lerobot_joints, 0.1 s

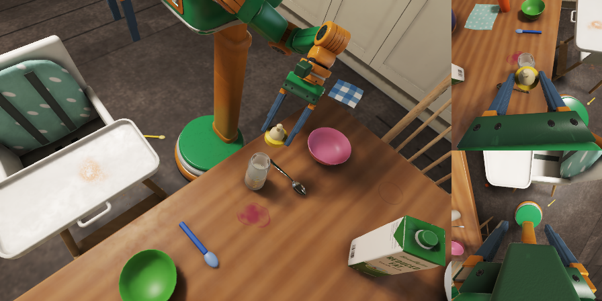R joints 121 -3 -84 83 -59 97 -90, 274 53 287, 0 0 -100, 0 -100 0, 80. L joints -43 9 104 126 86 -98 145, 120 437 163, 64 19 -75, 28 -96 0, 52. Torso joints 756. Camera 445 625 690, -33 -37 -87, -79 61 4
{"right_j1.pos": 121.1, "right_j2.pos": -3.1, "right_j3.pos": -83.6, "right_j4.pos": 83.3, "right_j5.pos": -59.4, "right_j6.pos": 97.3, "right_j7.pos": -89.9, "right_grip.pos": 100, "left_j1.pos": -43.1, "left_j2.pos": 9.2, "left_j3.pos": 104.4, "left_j4.pos": 125.5, "left_j5.pos": 86.3, "left_j6.pos": -98.3, "left_j7.pos": 145.2, "left_grip.pos": 65, "t1.pos": 756.2}

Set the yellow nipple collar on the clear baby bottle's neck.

{"right_j1.pos": 121.1, "right_j2.pos": -3.0, "right_j3.pos": -83.6, "right_j4.pos": 83.3, "right_j5.pos": -59.4, "right_j6.pos": 97.3, "right_j7.pos": -89.9, "right_grip.pos": 100, "left_j1.pos": -42.4, "left_j2.pos": 8.7, "left_j3.pos": 104.2, "left_j4.pos": 125.1, "left_j5.pos": 86.3, "left_j6.pos": -97.8, "left_j7.pos": 144.3, "left_grip.pos": 53, "t1.pos": 756.2}
